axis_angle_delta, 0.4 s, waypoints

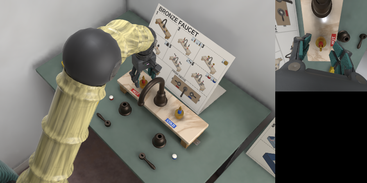R 706 -355 140, 0 0 -100, -70 71 0, 65. Camera -13 -563 1129, 54 18 -82, 29 -96 -1

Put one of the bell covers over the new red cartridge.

position: -1.7 1.0 4.0; rotation: 0.00 -0.01 1.00 18.1
